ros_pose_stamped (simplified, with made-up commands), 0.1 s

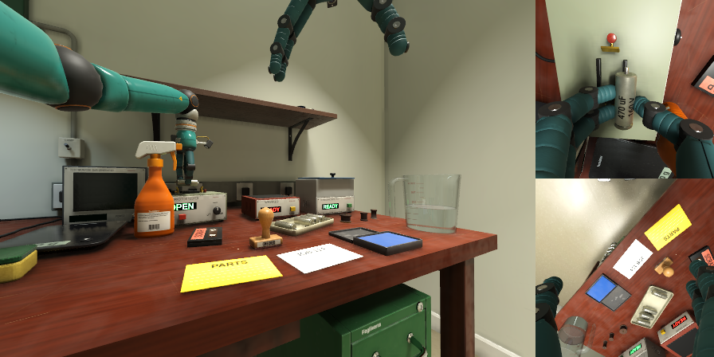R 437 41 294, 0 0 -100, 0 100 0, 126, tips 0 -75 146, 12 74 147, -12 74 147. L 646 469 131, 4 2 -100, -54 -84 -3, 14, tips 0 16 145, 12 -15 146, -12 -15 146. Camera 170 31 132, 94 34 1, 34 -94 0
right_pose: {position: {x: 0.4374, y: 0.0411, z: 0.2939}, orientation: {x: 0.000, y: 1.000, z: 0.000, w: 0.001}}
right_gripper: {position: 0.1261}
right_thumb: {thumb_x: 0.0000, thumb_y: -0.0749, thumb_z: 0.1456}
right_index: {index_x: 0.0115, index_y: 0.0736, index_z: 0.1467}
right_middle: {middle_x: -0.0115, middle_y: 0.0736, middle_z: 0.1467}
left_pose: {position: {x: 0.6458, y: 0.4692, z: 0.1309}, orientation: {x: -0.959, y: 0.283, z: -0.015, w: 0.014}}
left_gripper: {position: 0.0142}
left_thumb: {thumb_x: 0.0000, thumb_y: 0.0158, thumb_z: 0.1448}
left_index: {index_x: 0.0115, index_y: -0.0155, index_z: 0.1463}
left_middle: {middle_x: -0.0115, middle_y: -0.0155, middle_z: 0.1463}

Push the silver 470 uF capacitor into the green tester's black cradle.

left_pose: {position: {x: 0.6591, y: 0.4744, z: 0.1284}, orientation: {x: -0.959, y: 0.283, z: -0.033, w: 0.013}}
left_gripper: {position: 0.0003}
left_thumb: {thumb_x: 0.0000, thumb_y: -0.0059, thumb_z: 0.1338}
left_index: {index_x: 0.0115, index_y: 0.0022, index_z: 0.1389}
left_middle: {middle_x: -0.0115, middle_y: 0.0022, middle_z: 0.1388}
